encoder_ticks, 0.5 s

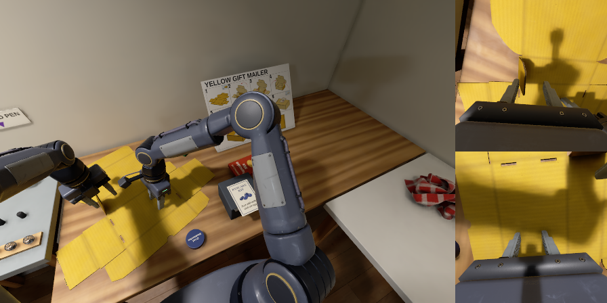R joints -9 52 27 89 -32 55 -60, 457 45 17, -8 21 -97, 94 34 0, 44. L joints -14 34 -16 91 -7 55 25, 512 193 61, 4 -10 -99, 34 -93 11, 50. Torso joints 419. Base. Camera 43 -34 633, 62 -29 -73, -43 -90 0
1945,2639,2355,3063,1684,2670,1366,44,1884,2432,1867,3079,1970,2674,2331,50,419,0,0,2048

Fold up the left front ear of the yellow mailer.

1948,2650,2347,3068,1677,2655,1367,44,1806,2221,1824,3413,1883,2566,2415,50,418,0,0,2048
